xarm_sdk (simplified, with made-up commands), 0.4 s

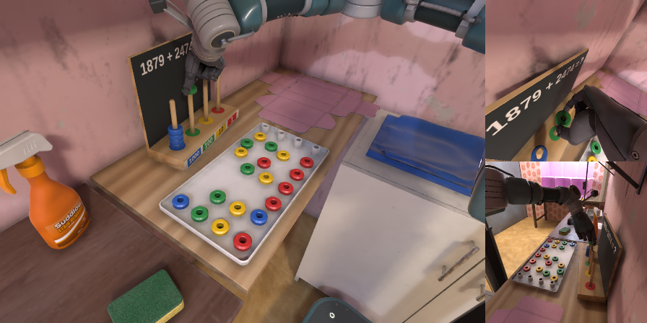R 656 49 169, 32 20 -93, 54 -84 0, 17, tips 15 25 124, 16 69 125, 6 45 63, -10 43 56, -22 41 51. Camera 170 425 457, 48 -59 -65, -74 -67 6
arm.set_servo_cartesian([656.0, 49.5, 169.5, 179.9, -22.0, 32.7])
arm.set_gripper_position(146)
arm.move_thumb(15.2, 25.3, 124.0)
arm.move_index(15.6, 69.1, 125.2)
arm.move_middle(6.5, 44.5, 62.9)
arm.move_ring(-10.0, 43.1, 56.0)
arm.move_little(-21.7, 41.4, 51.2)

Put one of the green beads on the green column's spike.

arm.set_servo_cartesian([655.9, 49.4, 160.0, 179.9, -21.9, 32.7])
arm.set_gripper_position(14)
arm.move_thumb(18.2, 36.3, 122.0)
arm.move_index(16.6, 58.6, 122.2)
arm.move_middle(6.5, 44.6, 62.8)
arm.move_ring(-10.1, 43.4, 55.7)
arm.move_little(-21.1, 40.6, 51.3)
